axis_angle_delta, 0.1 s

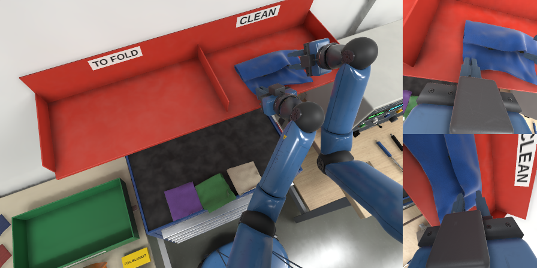R 655 -304 387, 69 11 -72, 73 -6 68, 28. L 604 -163 354, 81 -1 -58, -1 -100 0, 4. Base. Camera 244 177 991, 42 -15 -90, -38 -93 -2

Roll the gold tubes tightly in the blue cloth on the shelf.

right position: -0.1 1.9 -0.9; rotation: 0.55 0.43 0.72 0.1
left position: 0.0 0.0 0.0; gripper: 0.4
base: 0.0 0.0 0.0
